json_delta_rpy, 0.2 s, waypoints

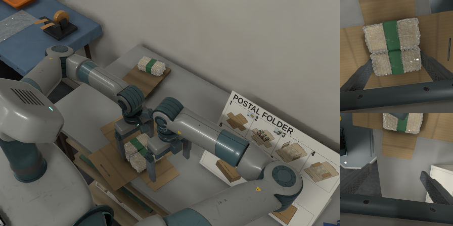R 433 -23 123, 0 0 -100, 100 -8 0, 128. L 448 169 25, 0 0 -100, -100 9 0, 112. Base. Camera -34 -535 1167, 45 49 -75, 73 -69 -1

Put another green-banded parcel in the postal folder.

{"right": {"position": {"x": -0.1, "y": -0.1, "z": 0.0}}, "left": {"position": {"x": 0.3, "y": -0.4, "z": -2.9}, "rotation": {"roll": -0.1, "pitch": -0.1, "yaw": 0.0}, "grip": 0.84}, "base": {"forward": -0.1, "left": 0.1, "turn_left": 0.0}}
